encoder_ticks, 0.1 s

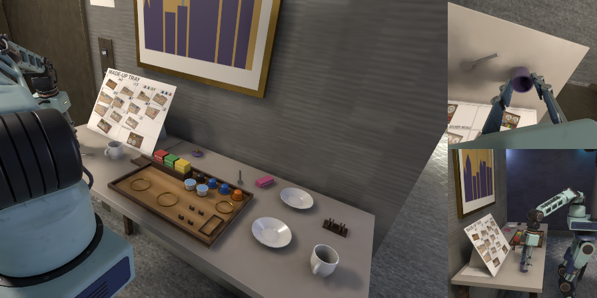R joints -79 76 -42 44 38 59 21, 380 648 48, 19 11 -98, -51 86 0, 49. Torso joints 411. Base. Camera -70 -339 521, 77 43 -46, 53 -84 10
1155,2910,1570,2544,2484,2723,2287,49,411,0,0,2048

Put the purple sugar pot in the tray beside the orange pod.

1144,2863,1570,2595,2475,2725,2268,43,412,0,0,2048
